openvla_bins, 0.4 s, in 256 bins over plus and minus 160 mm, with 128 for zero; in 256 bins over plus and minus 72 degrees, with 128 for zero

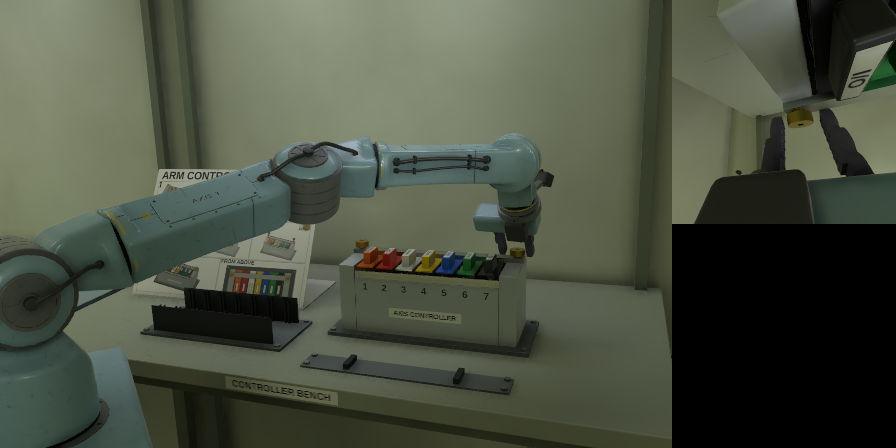R 331 43 1185, 30 72 63, -87 -7 49, 36. Camera 482, -5 -97 -23

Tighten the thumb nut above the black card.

128 128 131 143 102 115 128
